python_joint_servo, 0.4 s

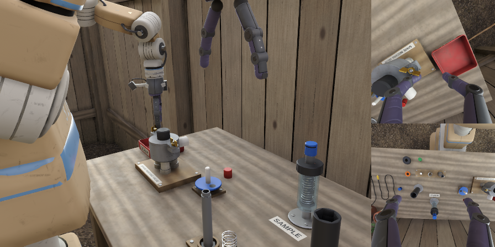R joints 155 14 -123 98 -69 58 77, 344 -177 1216, 0 0 -100, 0 100 0, 126, tips 0 -74 146, 0 74 147. L joints 114 36 -129 89 -66 19 22, 436 344 962, 0 0 -100, 47 88 0, 43, tips 0 27 146, 0 -33 148. Torso joints 538. Base. Camera 37 -594 1296, 44 83 -33, 87 -49 -6
right.servo_j([2.697, 0.239, -2.152, 1.717, -1.199, 1.019, 1.344])
right.gripper.move(0.126)
right.move_thumb(0.000, -0.074, 0.146)
right.move_index(0.000, 0.074, 0.147)
left.servo_j([1.991, 0.637, -2.244, 1.555, -1.148, 0.328, 0.388])
left.gripper.move(0.043)
left.move_thumb(0.000, 0.027, 0.146)
left.move_index(0.000, -0.033, 0.148)
torso.move(0.538)
base.move(0.000, 0.000, 0.000)

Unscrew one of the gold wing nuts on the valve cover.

right.servo_j([2.694, 0.242, -2.149, 1.722, -1.197, 1.014, 1.349])
left.servo_j([1.995, 0.733, -2.188, 1.719, -1.194, 0.246, 0.313])
left.gripper.move(0.034)
left.move_index(0.000, -0.024, 0.145)
torso.move(0.539)
